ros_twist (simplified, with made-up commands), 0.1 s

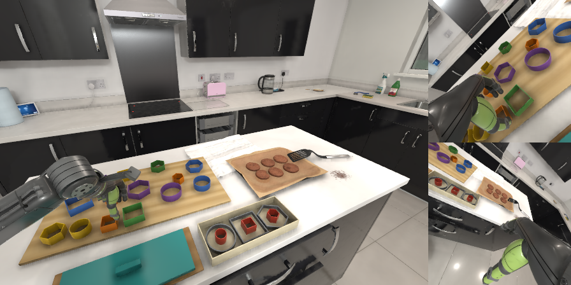R 448 -230 1198, 0 0 -100, 76 65 0, 96, tips 15 -12 123, 21 106 124, 4 106 125, -13 107 122, -28 104 102. L 285 490 1029, 1 0 -100, -71 -70 -1, 52, tips 15 -13 124, 24 -80 126, 7 -80 125, -10 -40 66, -21 -39 60. Base. Camera 99 48 1442, 76 46 -46, 52 -86 0

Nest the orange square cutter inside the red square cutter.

right_twist: {linear: {x: 0.000, y: 0.000, z: 0.000}, angular: {x: 0.00, y: 0.00, z: 0.00}}
right_gripper: {position: 0.096}
right_thumb: {thumb_x: 0.000, thumb_y: 0.000, thumb_z: 0.000}
right_index: {index_x: 0.000, index_y: 0.000, index_z: 0.000}
right_middle: {middle_x: 0.000, middle_y: 0.000, middle_z: 0.000}
right_ring: {ring_x: 0.000, ring_y: 0.000, ring_z: 0.000}
right_little: {little_x: 0.000, little_y: 0.000, little_z: 0.000}
left_twist: {linear: {x: -0.108, y: 0.086, z: -0.049}, angular: {x: -0.10, y: 0.03, z: 0.44}}
left_gripper: {position: 0.052}
left_thumb: {thumb_x: 0.000, thumb_y: 0.000, thumb_z: 0.000}
left_index: {index_x: 0.000, index_y: 0.000, index_z: 0.000}
left_middle: {middle_x: 0.000, middle_y: 0.000, middle_z: 0.000}
left_ring: {ring_x: 0.000, ring_y: 0.000, ring_z: 0.000}
left_little: {little_x: 0.000, little_y: 0.000, little_z: 0.000}
cmd_vel: {linear: {x: 0.000, y: 0.000}, angular: {z: 0.00}}
